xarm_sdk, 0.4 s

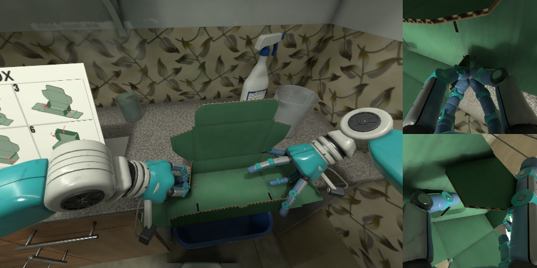R 346 -167 30, -10 70 -70, -4 70 71, 86, tips 0 -27 122, 80 0 121, 0 73 123, -87 0 115. L 332 48 37, 35 -50 -79, -63 50 -59, 6, tips 0 9 123, 9 0 123, 0 -10 123, -9 0 123. Base. Head 0 45. Camera 155 1 382, 71 0 -71, 0 -100 0
right.set_servo_cartesian([345.5, -166.9, 30.3, 134.9, -2.4, -174.0])
right.set_gripper_position(578)
right.move_thumb(0.0, -26.5, 121.7)
right.move_index(79.8, 0.0, 120.7)
right.move_middle(0.0, 72.6, 123.1)
right.move_ring(-87.2, 0.0, 115.3)
left.set_servo_cartesian([332.5, 48.0, 37.5, -143.1, -7.7, -134.3])
left.set_gripper_position(38)
left.move_thumb(0.0, 9.5, 123.4)
left.move_index(8.7, 0.0, 122.9)
left.move_middle(0.0, -9.6, 123.2)
left.move_ring(-9.3, 0.0, 123.0)
base.move(0.0, 0.0, 0.0)
head.move(0.1, 44.9)

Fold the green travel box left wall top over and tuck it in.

right.set_servo_cartesian([344.3, -167.7, 19.2, 135.0, -3.1, -174.6])
right.set_gripper_position(810)
right.move_thumb(0.0, -61.1, 123.7)
right.move_index(78.8, 0.0, 120.5)
right.move_middle(0.0, 72.8, 123.0)
right.move_ring(-86.7, 0.0, 115.3)
left.set_servo_cartesian([340.7, 10.1, 41.2, -150.5, 3.8, -128.8])
left.set_gripper_position(35)
left.move_thumb(0.0, 9.1, 123.4)
left.move_index(10.1, 0.0, 123.0)
left.move_middle(0.0, -9.4, 123.2)
base.move(-0.1, 0.0, 0.0)
